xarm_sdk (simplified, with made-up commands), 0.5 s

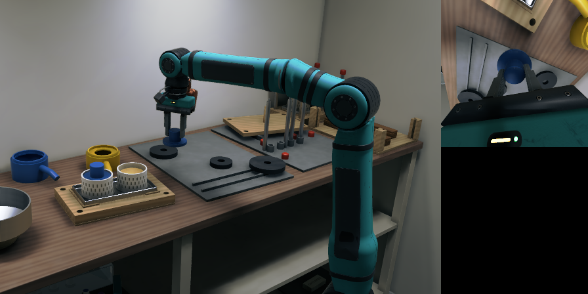R 570 356 158, 1 -1 -100, 66 75 0, 38. Base. Camera -971 903 749, 85 -39 -36, -40 -92 6
arm.set_servo_cartesian([570.3, 356.0, 158.4, -179.9, 0.6, 138.8])
arm.set_gripper_position(296)
base.move(0.0, 0.0, 0.0)

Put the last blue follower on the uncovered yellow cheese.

arm.set_servo_cartesian([496.6, 481.5, 170.3, -180.0, 0.2, 138.8])
arm.set_gripper_position(259)
